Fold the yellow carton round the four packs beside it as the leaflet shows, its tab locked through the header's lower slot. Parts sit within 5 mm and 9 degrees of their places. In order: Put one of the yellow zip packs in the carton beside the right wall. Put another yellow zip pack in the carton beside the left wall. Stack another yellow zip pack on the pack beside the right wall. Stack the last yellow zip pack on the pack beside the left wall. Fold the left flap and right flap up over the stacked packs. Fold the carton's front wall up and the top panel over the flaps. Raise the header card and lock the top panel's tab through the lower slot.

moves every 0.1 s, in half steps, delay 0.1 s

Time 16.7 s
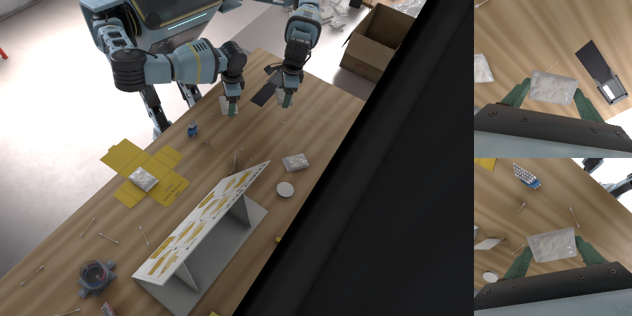C555 R505733469501600500480500598083e432668436 L560733487500600499516500599083e579677563

R394498528 L439498553500598500500e510502527
R417498521500500502500 L441498553500596500500e509502523
R447500513 L439498555502596500500e507502518
R478498507 L439496553500596500500e503500512
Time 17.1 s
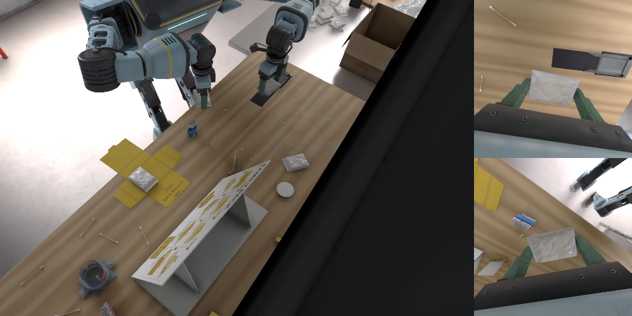C555 R484732475501600500480501598083e419667433 L547732498501600499579500562083e581678568

R492502504 L441500555502596502500e503504510
L443496553502594502500e503500510
L447496547500588500500
L458498538500570500500
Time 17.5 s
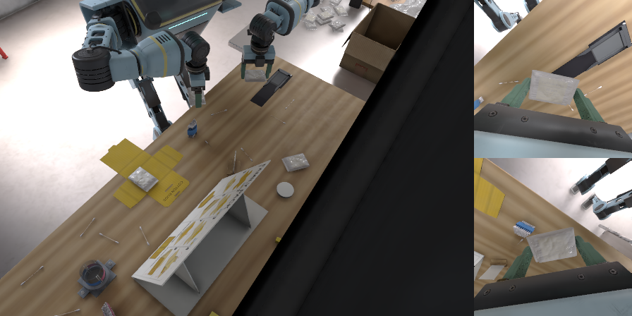C555 R482732475500600500480500598083e418667433 L533732510500600500600500494083e581678570

L475498523500542500500
L487502511500520502500
hold
hold
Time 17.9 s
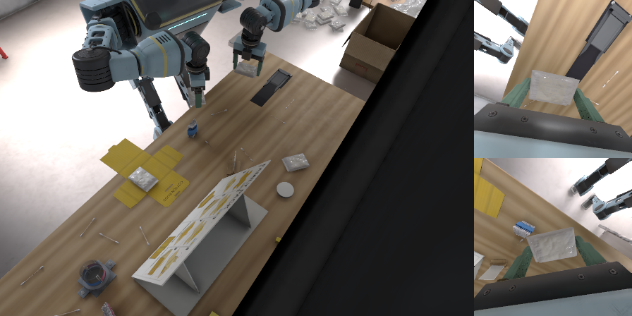C555 R483732475500600500480500598083e418667433 L528732514500600500594500466083e581679570

hold
B500499499
B502495496
B506489491
B509483486
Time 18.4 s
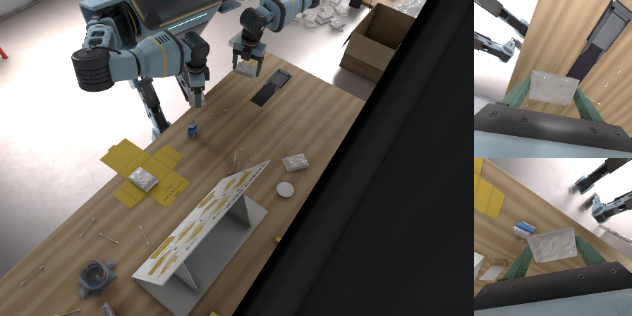C555 R481732474500600500481500598083e416667431 L527732513499600500594500466083e581679566

L498500496 B512478482
B514474479
B516470475
B517467473
